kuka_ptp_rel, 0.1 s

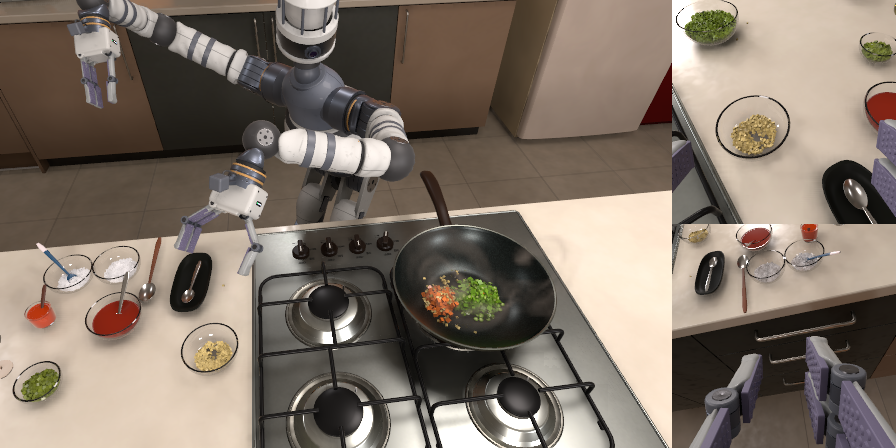R joints 155 56 82 81 125 77 -2, 498 -237 227, 49 54 -68, 61 -78 -18, 30. L joints 131 42 93 83 61 75 53, 644 273 140, 78 15 -60, 19 -98 0, 114. Torso joints 384. Camera 935 766 729, -58 -44 -69, -61 79 0

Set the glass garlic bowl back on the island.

END
